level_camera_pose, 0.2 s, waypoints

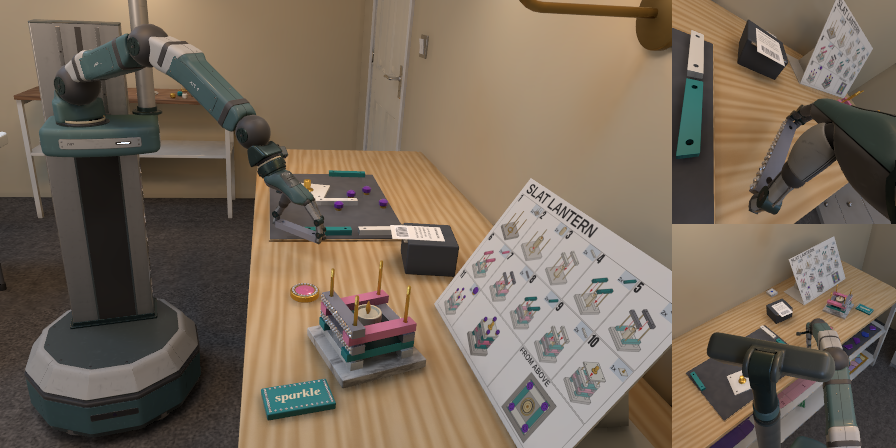R -62 480 1090, 3 100 3, 80 -1 -59, 96, tips 15 -19 119, 21 112 121, 4 111 122. Base. Camera 545, 2 39 92, 100 -5 0
R485620523503600503580499441096t500500500i500500500m500500500 B500500500

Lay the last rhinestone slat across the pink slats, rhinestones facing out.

R482626516503600503580499440096t499505501i499491503m500495501 B500500501
